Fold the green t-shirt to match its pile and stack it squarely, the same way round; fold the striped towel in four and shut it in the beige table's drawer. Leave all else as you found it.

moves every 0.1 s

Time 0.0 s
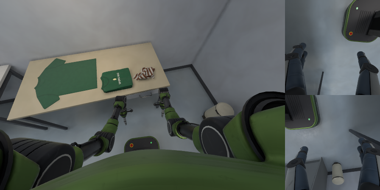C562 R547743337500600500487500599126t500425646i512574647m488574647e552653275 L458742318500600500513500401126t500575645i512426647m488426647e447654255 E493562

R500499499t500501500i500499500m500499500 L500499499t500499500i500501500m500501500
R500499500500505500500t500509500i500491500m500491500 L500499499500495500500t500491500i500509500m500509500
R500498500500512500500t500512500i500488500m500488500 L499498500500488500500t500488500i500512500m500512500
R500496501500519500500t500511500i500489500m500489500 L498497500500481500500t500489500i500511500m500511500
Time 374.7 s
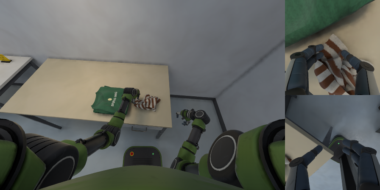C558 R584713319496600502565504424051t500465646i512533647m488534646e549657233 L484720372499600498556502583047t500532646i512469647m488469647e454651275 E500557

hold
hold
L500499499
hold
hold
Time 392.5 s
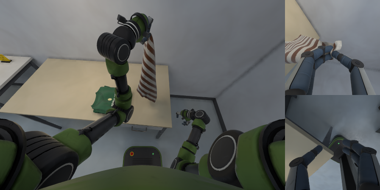C558 R584713319496600502565504424051t500465646i512533647m488534646e549657233 L506558368532547582549418528000t500505642i512493644m488494644e473630302 E500557

hold
hold
hold
hold
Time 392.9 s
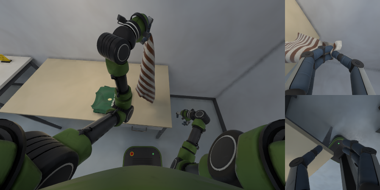C558 R584713319496600502565504424051t500465646i512533647m488534646e549657233 L506558368532547582549418528000t500505642i512493644m488494644e473630302 E500557

hold
hold
hold
hold
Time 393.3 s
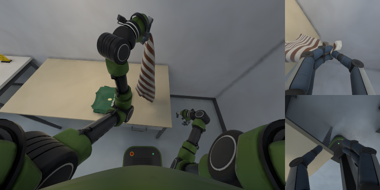C558 R584713319496600502565504424051t500465646i512533647m488534646e549657233 L506558368532547582549418528000t500505642i512493644m488494644e473630302 E500557

hold
hold
hold
hold
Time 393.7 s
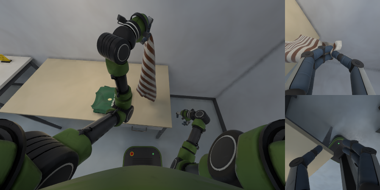C558 R584713319496600502565504424051t500465646i512533647m488534646e549657233 L506558368532547582549418528000t500505642i512493644m488494644e473630302 E500557

hold
hold
hold
hold
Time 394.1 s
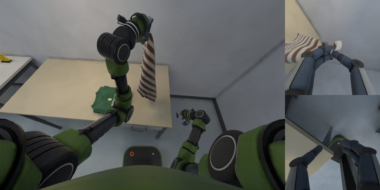C558 R584713319496600502565504424051t500465646i512533647m488534646e549657233 L506558368532547582549418528000t500505642i512493644m488494644e473630302 E500557

hold
hold
hold
hold
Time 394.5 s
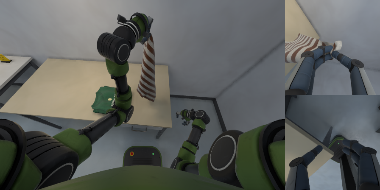C558 R584713319496600502565504424051t500465646i512533647m488534646e549657233 L506558368532547582549418528000t500505642i512493644m488494644e473630302 E500557

hold
hold
hold
hold
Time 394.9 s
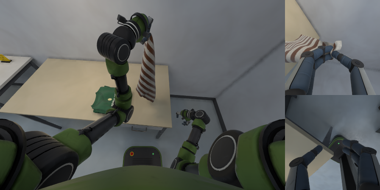C558 R584713319496600502565504424051t500465646i512533647m488534646e549657233 L506558368532547582549418528000t500505642i512493644m488494644e473630302 E500557

hold
hold
hold
hold
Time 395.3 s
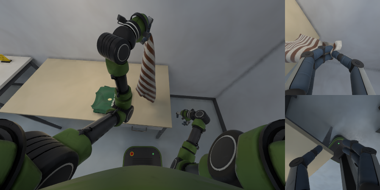C558 R584713319496600502565504424051t500465646i512533647m488534646e549657233 L506558368532547582549418528000t500505642i512493644m488494644e473630302 E500557

hold
hold
hold
hold
